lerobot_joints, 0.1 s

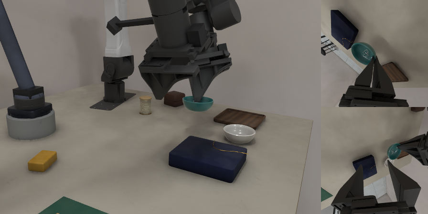R joints 43 12 91 54 80 55, 305 17 137, 16 39 -91, 14 90 41, 67. L joints 16 -4 122 38 77 35, 341 156 77, 32 -33 -89, -21 89 -40, 4. Camera 462 -525 267, -28 91 -30, 95 30 3
{"right_j1.pos": 42.9, "right_j2.pos": 12.2, "right_j3.pos": 91.3, "right_j4.pos": 53.8, "right_j5.pos": 79.9, "right_j6.pos": 55.2, "right_grip.pos": 89, "left_j1.pos": 15.6, "left_j2.pos": -3.6, "left_j3.pos": 121.7, "left_j4.pos": 38.0, "left_j5.pos": 76.8, "left_j6.pos": 34.7, "left_grip.pos": 5}

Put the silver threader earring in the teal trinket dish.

{"right_j1.pos": 39.9, "right_j2.pos": 6.3, "right_j3.pos": 96.8, "right_j4.pos": 55.2, "right_j5.pos": 77.9, "right_j6.pos": 51.3, "right_grip.pos": 100, "left_j1.pos": 7.0, "left_j2.pos": -1.5, "left_j3.pos": 119.5, "left_j4.pos": 37.5, "left_j5.pos": 78.3, "left_j6.pos": 35.4, "left_grip.pos": 0}
